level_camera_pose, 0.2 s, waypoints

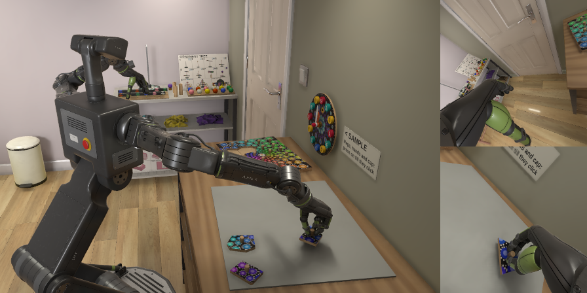R 275 693 959, 0 100 -1, 94 1 35, 6, tips 15 36 124, 24 57 125, 6 57 125, -10 40 61, -22 40 56. L -394 513 1798, 0 100 0, -64 0 -77, 96, tips 15 12 123, 21 -106 124, 4 -106 125, -13 -107 122, -28 -104 102. Base. Camera 748, 0 40 92, 100 0 0
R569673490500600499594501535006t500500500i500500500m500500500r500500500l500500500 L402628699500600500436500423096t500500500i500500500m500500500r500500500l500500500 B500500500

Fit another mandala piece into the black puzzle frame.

R563667509500600500589501545000t500504498i500498499m500498498r500500501 L402628700500600500436500423096 B500501500
